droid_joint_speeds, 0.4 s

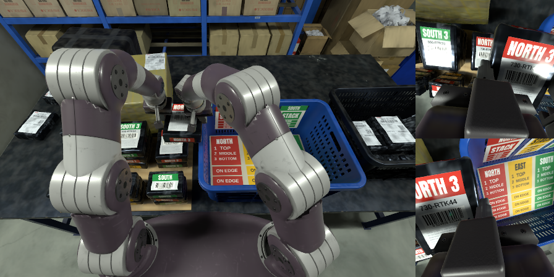R joints -32 36 12 83 -26 44 50, 517 17 300, 28 -19 -94, -2 -98 19, 0. L joints -3 27 9 102 -10 25 10, 526 182 305, 29 6 -95, -2 -100 -7, 0. Torso joints 805. Base. Head 0 55. Camera 15 2 890, 57 0 -82, 0 -100 0

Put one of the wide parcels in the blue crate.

[0.49, -0.25, 0.01, 0.47, -0.07, -0.39, -0.38, 1.00, -0.55, 0.12, 0.04, -0.29, -0.25, 0.23, 0.78, 1.00, 0.006, 0.000, 0.000, 0.000, 0.00, 0.00]
